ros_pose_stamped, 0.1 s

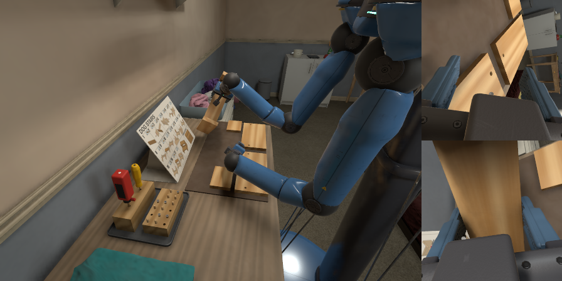R 583 -350 283, 43 -68 -60, -89 -20 -41, 72. L 436 -141 97, 18 -90 -40, -45 -44 78, 80. Base. Camera 254 707 681, 29 -80 -52, -94 -34 0
right_pose: {position: {x: 0.5829, y: -0.3498, z: 0.2831}, orientation: {x: 0.641, y: -0.622, z: 0.438, w: 0.103}}
right_gripper: {position: 0.0716}
left_pose: {position: {x: 0.4356, y: -0.1412, z: 0.0970}, orientation: {x: 0.823, y: -0.148, z: 0.203, w: 0.510}}
left_gripper: {position: 0.0800}
base: {forward: 0.0000, left: 0.0000, turn_left: 0.000}

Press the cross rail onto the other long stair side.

right_pose: {position: {x: 0.5787, y: -0.3455, z: 0.2868}, orientation: {x: 0.656, y: -0.636, z: 0.404, w: 0.046}}
right_gripper: {position: 0.0617}
left_pose: {position: {x: 0.4351, y: -0.1410, z: 0.0972}, orientation: {x: 0.823, y: -0.148, z: 0.203, w: 0.510}}
base: {forward: 0.0000, left: -0.0001, turn_left: 0.000}
